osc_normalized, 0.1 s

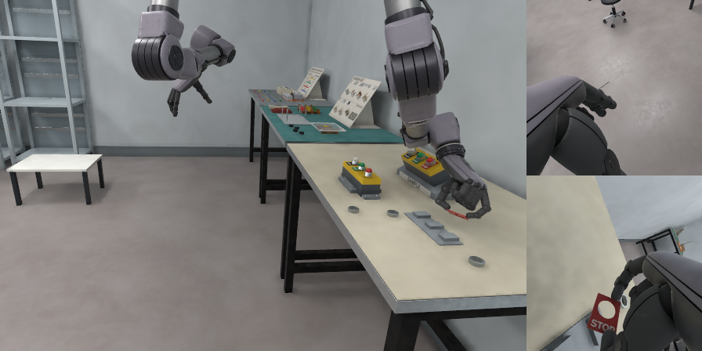R 129 -481 856, -35 18 -92, -54 -84 4, 23, tips 15 20 108, 23 71 110, 5 44 67, -12 41 59, -27 39 54. L 251 344 1023, 40 -8 -92, 49 -82 28, 96, tips 15 12 123, 26 -105 124, 5 -106 125, -16 -106 122, -40 -102 103. Base. Camera -763 -347 1211, 87 36 -34, 40 -92 4

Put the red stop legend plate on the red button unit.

[0.034, 0.041, 0.030, -0.026, -0.054, 0.079, 0.84, -0.002, 0.018, -0.004, 0.000, -0.009, -0.002, 0.000, 0.000, 0.000, 0.000, 0.000, 0.000, 0.000, 0.000, 0.000, 0.000, 0.000, 0.000, 0.000, 0.000, 0.000, -1.00, 0.000, 0.000, 0.000, 0.000, 0.000, 0.000, 0.000, 0.000, 0.000, 0.000, 0.000, 0.000, 0.000, 0.000, 0.000, 0.000, 0.000, 0.000]
